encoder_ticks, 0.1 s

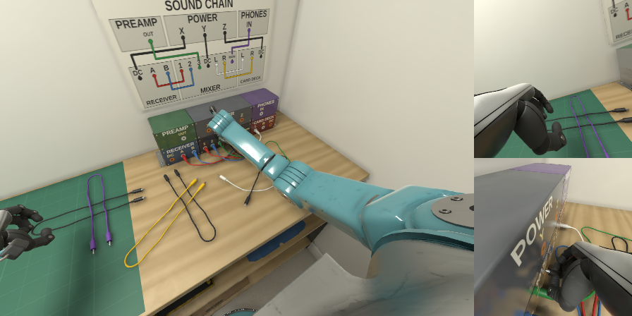R joints 53 15 -25 67 -2 -89 126, 672 -304 18, 55 20 -81, -13 -94 -32, 0, tips 13 41 103, 19 59 106, 6 45 63. L joints 30 54 -31 130 16 -69 78, 524 242 120, 38 -28 -88, -90 -32 -29, 12, tips 17 -28 107, 17 -66 108, 6 -44 74. Torso joints 275. Base. Head -31 45. Camera 149 -42 512, 61 -36 -71, -52 -86 0
2647,2214,1768,2814,2027,1038,3485,0,13,41,103,19,59,106,6,45,63,2395,2659,1693,3527,2236,1268,2934,12,17,-28,107,17,-66,108,6,-44,74,275,0,0,2048,1695,2560

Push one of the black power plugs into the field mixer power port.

2663,2207,1766,2790,2027,1053,3481,0,21,63,87,24,35,89,6,45,63,2394,2659,1693,3528,2235,1267,2934,12,17,-28,107,17,-66,108,6,-44,74,275,0,0,2049,1697,2560
